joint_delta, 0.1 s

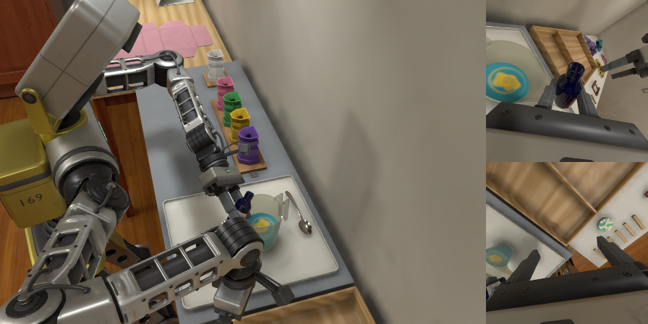R joints 54 124 -51 123 -69 86 -127, 220 -470 1052, 0 0 -100, -74 -67 0, 110. L joints 86 3 -97 101 55 -23 -107, 333 -257 1022, 5 -90 -44, -74 -33 59, 37. Torso joints 417. Base. Camera 45 -815 1806, 33 63 -70, 89 -46 1

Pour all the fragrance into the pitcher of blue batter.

R500500500501500500501500 L562536469537545524451490 B500500500
